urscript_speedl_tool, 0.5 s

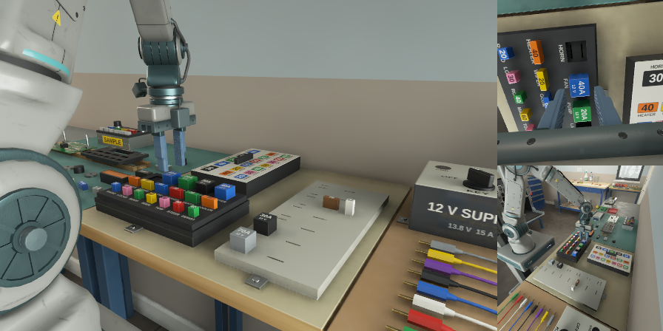R -158 194 669, 1 100 0, 56 -1 83, 37. Base. Camera 275, 0 29 96, 100 0 0

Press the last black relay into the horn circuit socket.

speedl(in_tool([-0.200, -0.031, -0.061, 0.00, 0.00, 0.00]), a=5)
rq_move(170)
set_base([0.000, 0.000, 0.000])
